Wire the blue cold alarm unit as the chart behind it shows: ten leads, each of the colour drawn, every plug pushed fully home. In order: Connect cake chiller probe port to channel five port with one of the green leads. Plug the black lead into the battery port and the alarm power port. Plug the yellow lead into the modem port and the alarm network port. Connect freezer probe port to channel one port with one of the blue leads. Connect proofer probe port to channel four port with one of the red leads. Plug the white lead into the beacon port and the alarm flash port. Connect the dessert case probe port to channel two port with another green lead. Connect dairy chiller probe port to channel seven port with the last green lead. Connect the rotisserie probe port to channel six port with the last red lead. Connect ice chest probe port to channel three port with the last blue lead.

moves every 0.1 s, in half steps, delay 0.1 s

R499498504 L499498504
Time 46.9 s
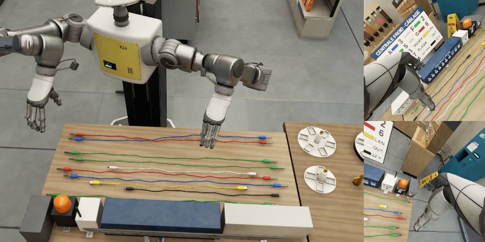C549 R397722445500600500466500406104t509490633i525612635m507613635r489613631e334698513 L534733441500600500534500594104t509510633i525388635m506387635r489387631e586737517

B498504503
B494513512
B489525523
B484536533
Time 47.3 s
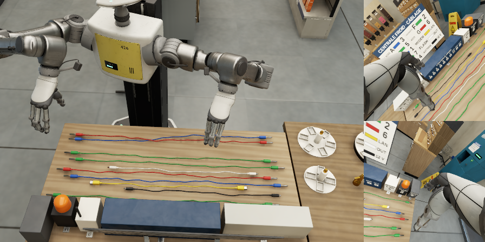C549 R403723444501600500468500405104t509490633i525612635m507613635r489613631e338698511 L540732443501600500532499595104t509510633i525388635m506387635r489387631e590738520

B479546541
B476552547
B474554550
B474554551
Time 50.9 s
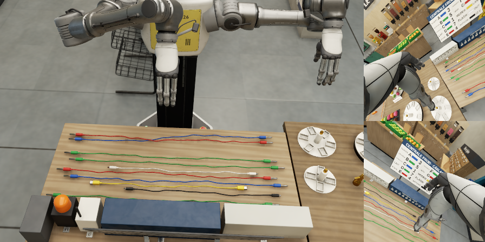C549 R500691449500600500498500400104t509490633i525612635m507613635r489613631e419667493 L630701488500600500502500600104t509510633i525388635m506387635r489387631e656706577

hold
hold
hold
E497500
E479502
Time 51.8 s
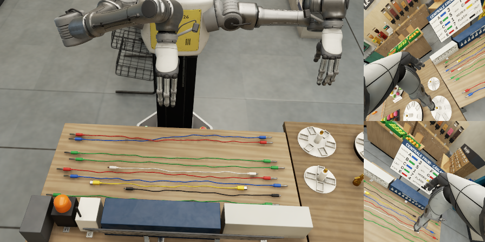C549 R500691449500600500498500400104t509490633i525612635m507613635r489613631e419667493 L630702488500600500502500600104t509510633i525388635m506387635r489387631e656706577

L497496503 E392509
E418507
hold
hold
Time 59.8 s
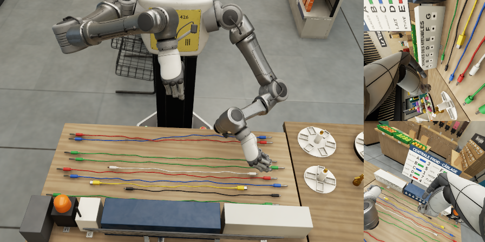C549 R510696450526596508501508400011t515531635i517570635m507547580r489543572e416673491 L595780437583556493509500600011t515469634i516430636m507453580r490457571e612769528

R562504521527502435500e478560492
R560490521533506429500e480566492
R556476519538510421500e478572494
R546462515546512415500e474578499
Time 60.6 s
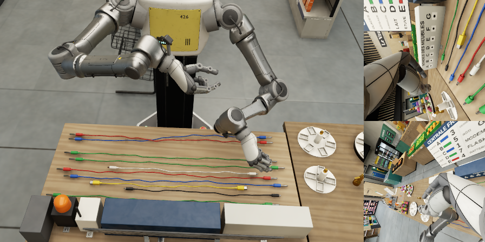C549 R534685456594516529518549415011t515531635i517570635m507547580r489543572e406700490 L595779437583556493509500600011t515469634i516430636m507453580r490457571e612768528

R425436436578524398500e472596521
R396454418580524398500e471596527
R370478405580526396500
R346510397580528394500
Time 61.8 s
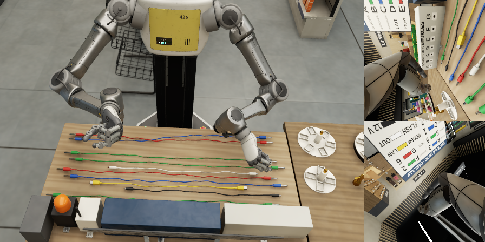C549 R437710406441474423580497440011t515531635i517570635m507547580r489543572e388751515 L595780437583556493509500600011t515469634i516430636m507453580r490457571e613769528

R375670557537556437500e493546544
R393654570533554447500e493540542
R410634576529552455500e495532538
R426616580525550463500e497526532
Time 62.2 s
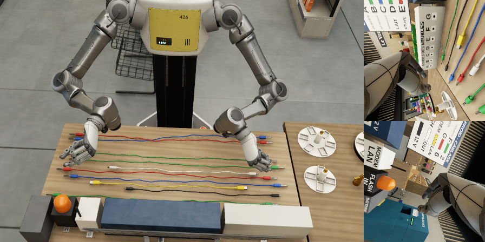C549 R409749418416526452546486412011t515531635i517570635m507547580r489543572e384761526 L595780437583556493509500600011t515469634i516430636m507453580r490457571e612769528

R440596577521544472500e499522528
R451576569520538480500e498518522
R463558559516532486500e498512516
R473542547512524490500e500508512
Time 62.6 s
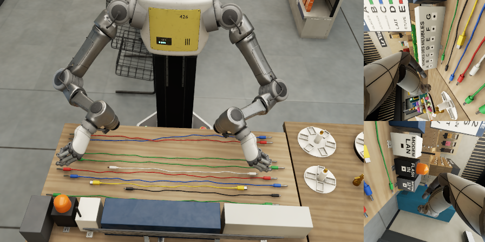C549 R395772435415550486513494401011t515531635i517570635m507547580r489543572e383766534 L595779437583556493509500600011t515469634i516430636m507453580r490457571e612769528

R483526532508516492500e500506508
R492512520504510496500e502504500
R498502508
hold
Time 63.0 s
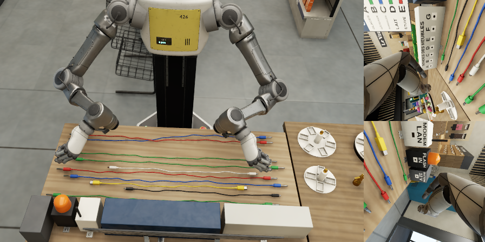C549 R390779443417556500500500400011t515531635i517570635m507547580r489543572e382768536 L595780437583556493509500600011t515469634i516430636m507453580r490457571e612769528

hold
R500498502
hold
hold
R502498502
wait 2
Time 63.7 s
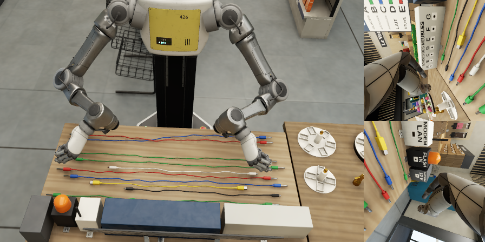C549 R391779443417556501499500400011t515531635i517570635m507547580r489543572e382768536 L595779437583556493509500600011t515469634i516430636m507453580r490457571e612769528

R500506486 L500504486
R499514466 L499514468
R499526440 L499526442
R498536422 L498538422
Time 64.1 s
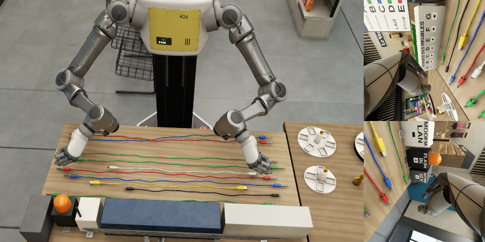C549 R391781439417556501499500400011t515531635i517570635m507547580r489543572e384768534 L595781434583556493509500600011t515469634i516430636m507453580r490457571e611769526

R500548416 L498548416
R500556420 L496556422
R499556442 L497556442
R499552466 L499552466
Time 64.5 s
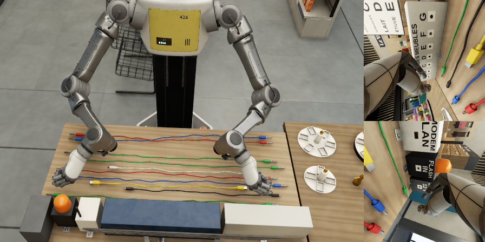C549 R390790423417556502498501400011t515531635i517570635m507547580r489543572e393767524 L594790418583556494508499600011t515469634i516430636m507453580r490457571e601768517

R500538484e518500488 L500538484
R500522492 L498524494
R500510498 L500510498
hold
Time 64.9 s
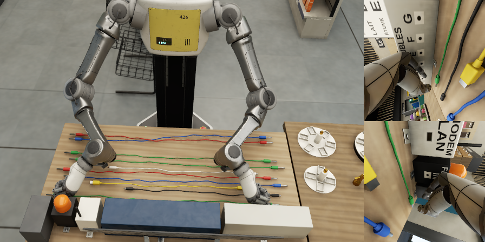C549 R390801416417556501499500400011t515531635i517570635m507547580r489543572e397767521 L594801410583556493508499600011t515469634i516430636m507453580r490457571e597768515

hold
hold
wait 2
L502498502
hold
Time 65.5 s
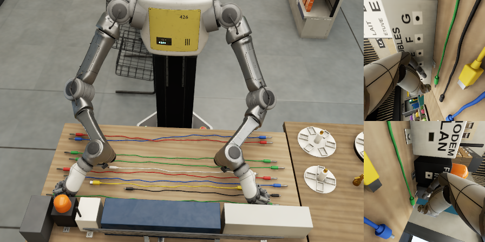C549 R390801416417556501499500400011t515531635i517570635m507547580r489543572e397767521 L594801410583556493509500600011t515469634i516430636m507453580r490457571e597769515

L502498502
hold
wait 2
R500510504500502500500 L504512502498494500500
R500524506500504500500 L506526502498488500500
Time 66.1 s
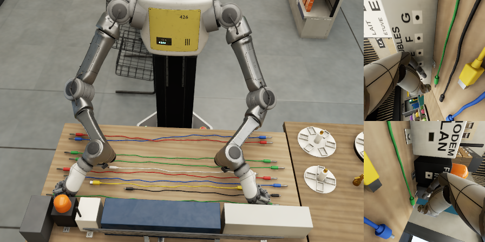C549 R390801416417556501499500400011t515531635i517570635m507547580r489543572e397767521 L594801410583556493509500600011t515469634i516430636m507453580r490457571e597768515

R500530504 L504532500
R498528502 L500530500
R500522504 L500522504
R502516504 L500514504e496498496
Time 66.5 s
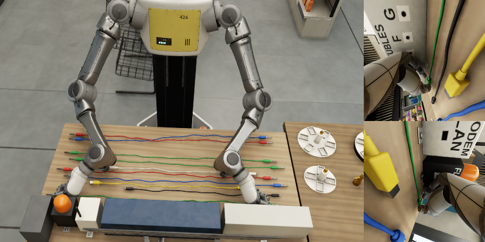C549 R390808416417556502497500400011t515531635i517570635m507547580r489543572e400769521 L595808410583556497503500600011t515469634i516430636m507453580r490457571e593770515

L500506502
L500502502
hold
Rt500503500 Lt500498500i500502500
Rt501506500i500496501 Lt501495500i501505500
Li501506500
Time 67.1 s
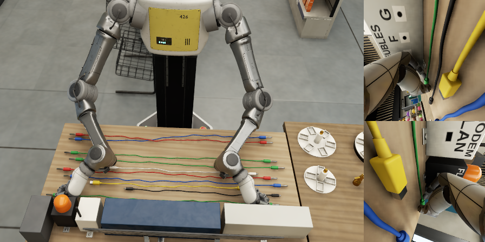C549 R390809416417556502498500400011t515532635i516570635m507547580r489543572e401770521 L595809410583556497504501600011t515469634i516430636m507453580r490457571e593770515

Rt501507499i500495500 Lt501494500i501507500
Rt501507499i501492499 Lt501494500i501507500
Rt501507499i501491499 Lt501493499i501508499
Lt501492499i501509499
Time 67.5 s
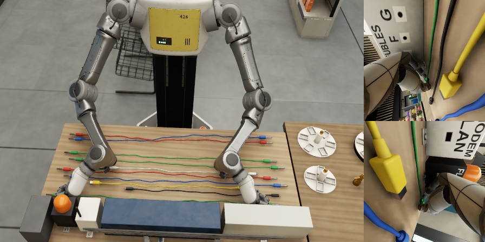C549 R390809416417556502498500400005t516536635i516566636m507547580r489543572e401770521 L595809410583556497504501600005t516466635i517435637m507453580r490457571e593770514

Rt500506498i501493498 Lt501496499
Rt502516494i503483493m500500497r500500497 Lt501487496i502514495m500500499r500500499
Rt503526489i505473488 Lt503477491i505524489m500500496r500500497
Rt503529488i506471486m500500496r500500497 Lt504469487i506531485
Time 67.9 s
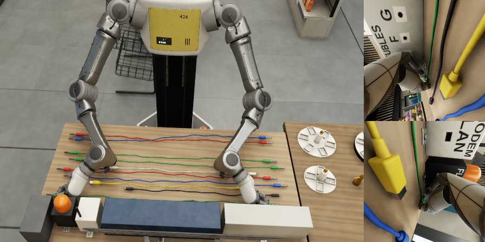C549 R390809416417556502498500400002t516537635i517564636m507547580r489543571e401770521 L595809410583556497504501600002t516464635i517438637m507453580r490457571e593770514

R500490502t503528488m500500497r500500497 L502500504t503470487m500500496r500500497
R500474506500500498500t503527489m500500497r500500497 L502494504t503470488m500500497r500500497
R498450520500492498500t503524490i505475489m500500497r500500497 L500486504500508500500t503471488m500500497r500500497
R507436536500482500500t501516495i503483494m500500497r500501497 L500476508500518500500t503474490i505527488m500500497r500500497
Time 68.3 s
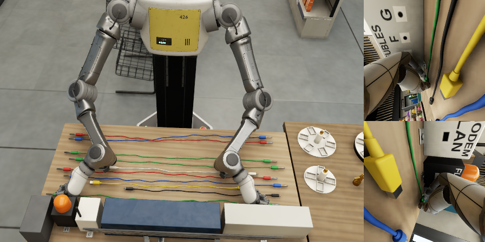C549 R390807416417556502498500400000t517539634i517562636m507547575r489543567e399769522 L595809410583556497504500600000t516462634i517439636m507453575r490457567e593770515

R531440545500472502500t501514496i502485495m500500497r500501497e447492537 L502470514500528500500t502482494i503518493m500500497r500499497
R563454541500466500500t501517494i503482493m500500497r500501497e459494533 L502468516500536500500t501485495i502515494m500500497r500499497
R585470528500464500500t502520492i504479491m500500497r500501497e480500518 L504472520500538502500t502482494i503518493m500500497r500499497
R596480518500464500500t502523491i504477490m500500497e496504508 L504476522500536502500t502479493i504521492m500500497
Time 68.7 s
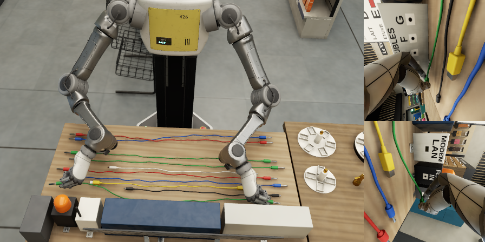C549 R395796423418556488514500401001t516538634i517563636m507547572r489544563e388768530 L595804411582555483520500598001t516463635i517439636m507453572r490456564e604769521

R600486512500464500500t503526490i505475489m500501497r500501499e504504502 L504476524500536500500t502477492i504524490m500499498r499499498
R600488510500462500500t503528488i502472487r500502499e506502498 L505476526500538500500t503474490i504527488m500499498
R600490510500462500500t504528488i500472486e508500494 L507476526500538500500t503472489i502529486m500499499r500498499
R600492510500462500500t504528488i505473487e510500490 L509476526500538500500t504471488i502531485
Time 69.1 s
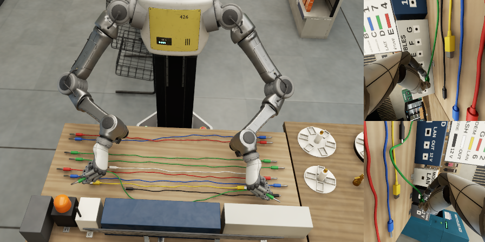C549 R418792425426556463544500410000t517539634i518562636m507548568r489546560e388769532 L595799415572556459549500587000t516462634i521439637m507452568r489455561e620764530

R600494508500462500500t504528488e510498486 L514478524500538502500t504471488i504530485r500499500
R598494506500462498500t504528488 L518478522500538502500t504471487
R598494504500462498500t504528488 L524478518500538500500t504471488
R596494504500462500500t504528488 L528482515500538500500t504471488
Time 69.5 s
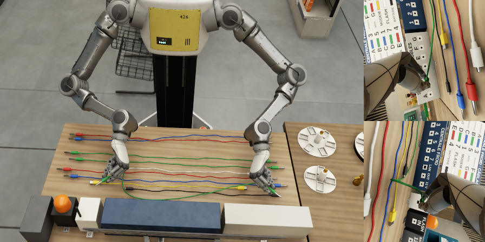C549 R441791426439556444567500426000t517539634i517562636m507548568r489547560e390769529 L597794419558556440572500569001t516462634i517439636m507452568r489453560e633754539

R596494502500462500500t504528488 L530484511500538500500t504471488
R596494502500462498500t504528488 L532486509500538500500t504471488
R596494502500462498500t504528488 L534488505500538502500t504471488
R594496502502462498500t504528488e517478464 L534490503500538502500t504471488
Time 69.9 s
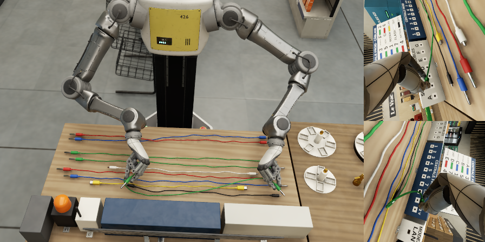C549 R463790426456555429585500448000t517539634i517562636m507548568r489547560e394768524 L603791421539555426589500546001t516462635i517439636m507452568r489453560e643742546

R594498498500460498500t504528488 L532494495500538500500t504471488
R592498496500460498500t504528488 L528502489500536500500t504471488
R586500494500462498500t504528488 L520508484500536500500t504471488
R576504492500464500500t504528488 L512510484500536500500t503474490i505527488
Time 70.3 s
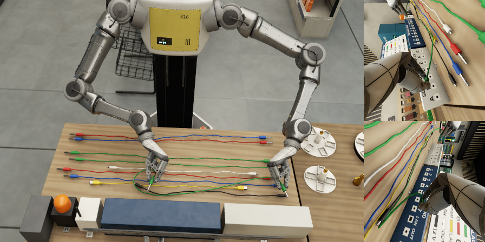C549 R483789425476555420596500471000t517539634i517562636m507548568r489547560e398763517 L608790421519555419597500523001t516462635i517439636m507452568r489453560e646731544

R556510485502470500500t504528488 L506508486502528500500t503477491i504524490
R534514479502480498500t504528488 L502506490502518500500t504475490i505526488
R514512482500490498500t504528488 L498504494500510500500t503477491i503525489
R502510488t504528488 Lt502485495i500517493m500500499r500500499
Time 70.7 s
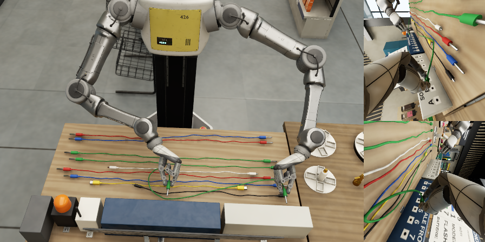C549 R498791422494556417600501494000t517539634i517562636m507549568r489547560e403759510 L610793417500556417600500500001t516462634i520439637m507452568r489453560e643728535

Rt503521492i504480492 L498498502t503486495i502515494
R500500500t502513496i502487496
Rt502513496
Rt502513496
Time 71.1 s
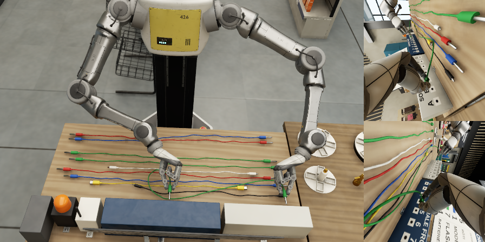C549 R500793419497556417600500496001t517539634i519563636m507549568r489547560e404759509 L610794416497555417600500497001t516463634i518438636m507451567r489453559e642729534

Ri502486495
hold
R496496502
L496496502
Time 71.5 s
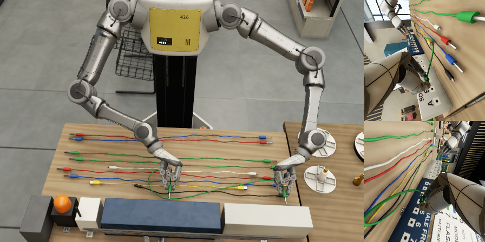C549 R500793419497556417600500496001t516538634i517563636m507548568r489547560e404759509 L610794416497556417600500497001t516463634i518438636m507452567r489453559e642729534

hold
hold
hold
R496512500 L498510498
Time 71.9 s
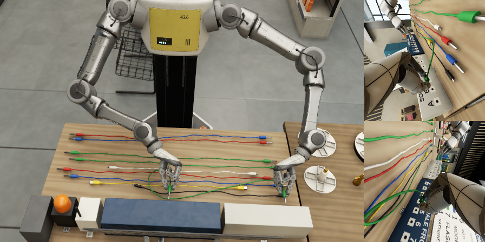C549 R499793419497556417600500496001t516538634i517563636m507548568r489547560e404759509 L610794416497556417600500497001t516463634i518438636m507452567r489453559e642729534

R496526496 L496524492
R498528490 L496526488
R498522484 L496520486
R496512486 L498510486
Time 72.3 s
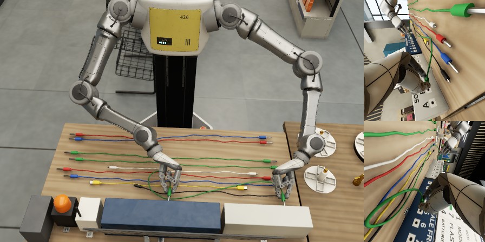C549 R499798418497556417600500496001t516538634i517563636m507548568r489547560e406761510 L609798414497556417600500497001t516463634i518438636m507452567r489453559e640732532

R498502488 L498500488t504485496m500500501r500500501
R498498490 L498496490
R498498490 L498496490t504485496
R498498490 L498496490t504485496
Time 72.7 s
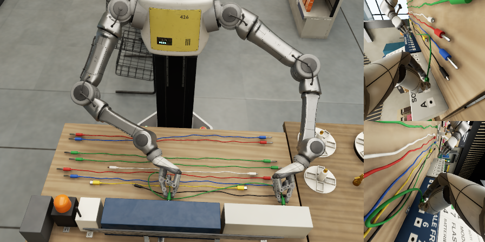C549 R499800414497556417600500496001t516538634i517563636m507548568r489547560e407761509 L609800410497556417600500497001t516463635i518438636m507452568r489453560e637734529

R498496490 L498498492t504485496
L498498496t504485495
R498498500 Lt504485495
Lt505485495
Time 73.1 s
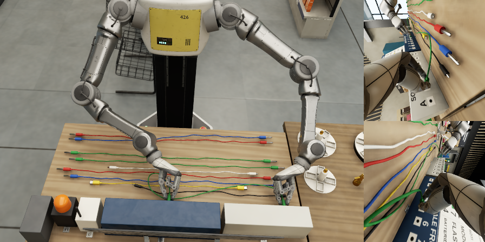C549 R499799412497556417600500496001t516538634i517563636m507548568r489547560e408760508 L609800409497556417600500497001t516462635i518438636m507452568r489453560e636734527

Lt505486495
Rt503515495i503485494 L498496500t505484495i502518494
R496498496t503517495i503484494 L498496494t505483494i502519493
R496500488t503517494 L498496490t505483495
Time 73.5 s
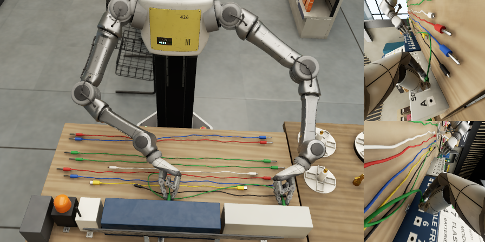C549 R499799412497556417600500496001t516538634i517563636m507548568r489547560e408760508 L609800408497556417600500497001t516462634i518438636m507452568r489453560e636734527

R496500484 L498498486t505483495
R496500482t503520493i502480492 L500498482t506479493i504522491
R498502482t504523491i503477490 L500500480t506475490i505525489
R498500480t504527489i505474488 L498500480t507472489i505529487
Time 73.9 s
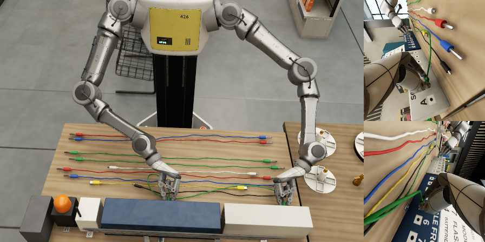C549 R499800409497556417600500497001t517539634i517562636m507548568r489547560e410759507 L609800406497556417600500497001t516462635i519438636m507451568r489453560e634735524

R496500476t505530487i505471486 L498498478t507469487i505532484
R497502472t505532485i503467483 L497498472t507467484i507534482
R497502472t506534484i506466482 L497498468t504465483i507536480
R498500476t506534484 L499498474t504465483
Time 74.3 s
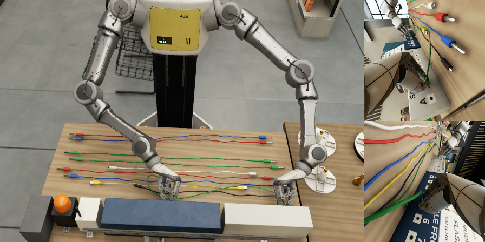C549 R499800406497556417600500497000t517539634i518562635m507548568r489547560e412758505 L609800403497556417600500497000t517462634i517439636m507451568r489453560e631736521

R496500478t504534484 L498498480t504465484
Rt504534484 Lt504465484
Rt504534484 Lt504465484
Rt504534484 Lt504465484i506536481
R496502480t504534484 L498498484t504465484
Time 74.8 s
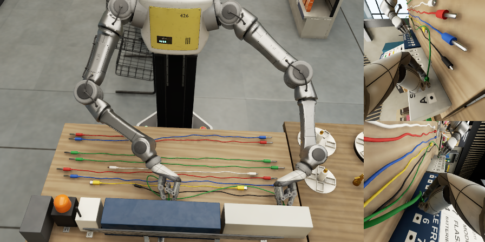C549 R499800406497556417600500497000t517539634i518561635m507548568r489547560e412757505 L609800402497556417600500497000t517462634i518439636m507451568r489453560e629737519

R496502490t504534484 L498500492t504465484
R496502500t503526489i505474488 L498500500t503473489i504528487
R496502502t501509497i502491497 L498498502t501490497i501510497
Rt500499500i501500500 L498498500t500501500i501500500
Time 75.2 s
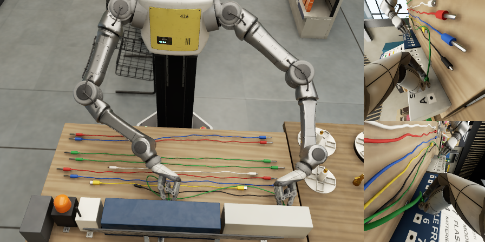C549 R499800406497556417600500497001t517538634i517562635m507548568r489547560e411757505 L609800402497556417600500497001t516462634i518439636m507451568r489453560e630736520

R496500498i500501500 Li500499500
hold
Rt500499500i500500499 Lt500500499i500500499
Rt500497500i500501500 Lt500502499i500498499
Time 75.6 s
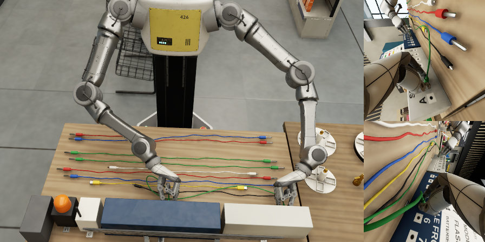C549 R498800406497556417600500496004t516537634i517564636m507548568r489547560e411758505 L609800402497556417600500497004t516464634i518437636m507451568r489453560e631736521

Rt499494500i499505500m500499503r500498503 Lt499506499i499492499m500501503r500501503
Rt500496500i499505500m500499505r500497507 Lt499506500i498492499m500500505r500503506
Rm500499508r500497507 Lt499503501i498496500m500503505r500503507
Ri500501500r500499506 Lt500499501m500501507r500502507
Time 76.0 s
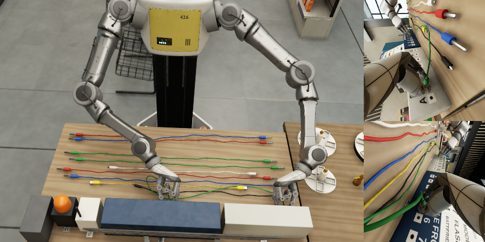C549 R498800406497556417600500496010t516532634i517568636m507548570r489545563e411758506 L609800402497556417600500497012t515469634i517431635m507452571r489455563e631736521

R498494506m499501504r500500504 L498494504m500499505
R500488508m499500502r500500503 L498492506m500499504r500500503
R500480512500508500500m500500502 L496486510500492500500i500501500m500500502
R502474518500520500500m500500502r500500501 L494482512500482500500m499500502
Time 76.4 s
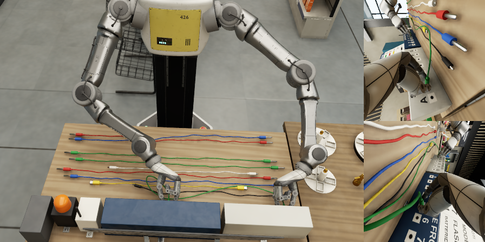C549 R498799407496556417600500495011t515532634i517570636m506547577r489544570e410758506 L609799403498556417600500498011t515468635i516430635m507453578r489457571e631735521

R505472526500530500500m500500502 L496480514500474500500m499500502
R505470530498536502500m500500502 L494478516498468500500
R505474532498538502500m500500502 L492480520498466498500m500500501
R503476534498540500500 L492482522498466498500
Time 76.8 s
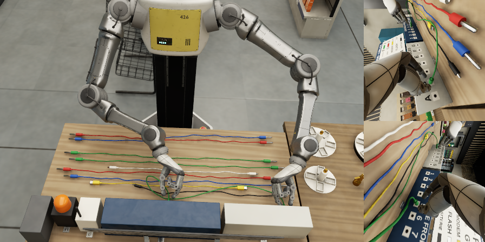C549 R499794411480556419597500477010t515532634i517570636m507547579r489544571e415764509 L609796405513556418599500516010t515468635i516430636m506453579r489457571e637734529

R497480534498540500500e546528511 L492482520498464500500
R487484532498540502500 L492484520500464500500
R479486526498540502500 L494486520500466498500
R472492521500540502500 L494486522498466498500
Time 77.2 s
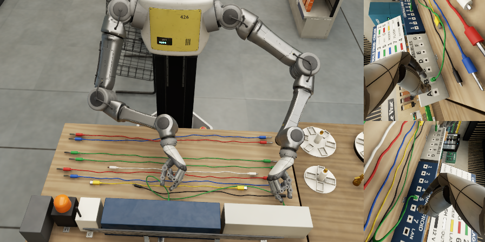C549 R496789419455555430584500446010t515532634i517570636m507547580r489544571e423771512 L609792410537555425590500544010t515468635i516430636m507453580r489457571e640739537

R468496517500540502500 L494486522498466498500
R466496513498540502500 L494488520498464498500
R464498509498540502500 L494490520498464498500
R464500509500540502500 L494490520500464498500
